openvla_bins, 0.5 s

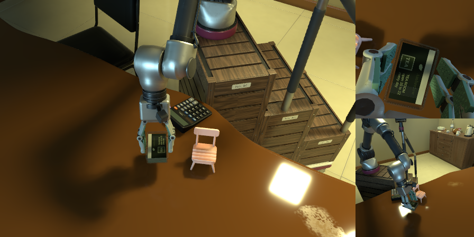R -60 73 937, 1 88 47, -100 2 -2, 65. Camera 836, 0 -67 -74

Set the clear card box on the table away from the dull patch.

118 140 163 127 129 128 128
